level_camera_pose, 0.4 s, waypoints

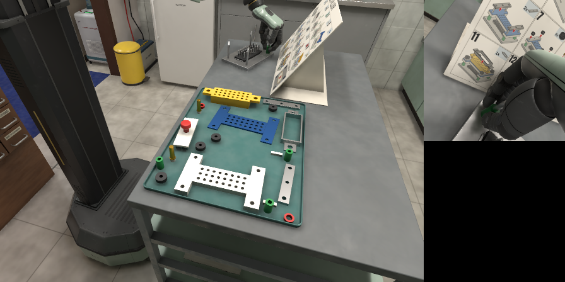R 251 447 1096, 0 100 -3, 86 -2 -50, 7, tips 20 42 148, 31 67 150, 8 69 150, -13 52 68. Camera 1370, 1 68 74, 100 -1 0
R563612524500600497586498450007t500500500i500500500m500500500r500500500

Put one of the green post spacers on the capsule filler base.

R563612524500600497586498450008t500499500i500501500m500501500r500499500
